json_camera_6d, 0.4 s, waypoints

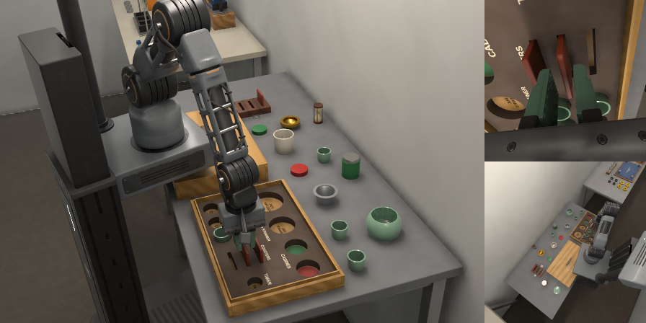R 4 183 1264, 7 83 55, -96 21 -19, 20. Base. Camera 1725, -7 -83 -55
{"arm": {"position": [0.004, 0.183, 1.264], "rotation": [0.274, 0.511, -0.815, -0.959, 0.208, -0.192], "gripper": 0.020}, "base": [0.000, 0.000, 0.000]}

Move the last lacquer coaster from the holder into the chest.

{"arm": {"position": [0.015, 0.103, 1.304], "rotation": [0.274, 0.513, -0.813, -0.959, 0.208, -0.192], "gripper": 0.020}, "base": [0.000, 0.000, 0.000]}
